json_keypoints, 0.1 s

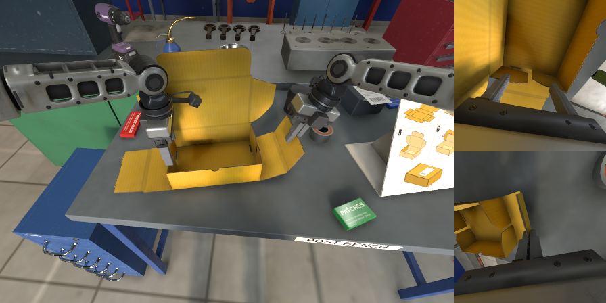R 524 -179 87, -3 34 -94, 10 -93 -35, 2. L 489 154 84, 0 0 -100, -99 -11 0, 82. Base. Head 0 49. Camera 116 0 497, 66 0 -75, 0 -100 0
{"right": {"points": [527.5, -220.1, 199.9, 522.4, -168.4, 91.2, 524.7, -189.1, 83.5]}, "left": {"points": [489.2, 153.6, 203.8, 438.4, 148.1, 83.8, 539.7, 159.8, 83.7]}, "base": [0.0, 0.0, 0.000], "head": [0.001, 0.855]}

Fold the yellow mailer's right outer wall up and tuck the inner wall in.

{"right": {"points": [525.4, -179.4, 228.1, 521.4, -144.2, 113.0, 523.5, -164.1, 108.6]}, "left": {"points": [489.1, 154.0, 188.9, 436.1, 148.2, 69.7, 538.6, 159.7, 68.2]}}
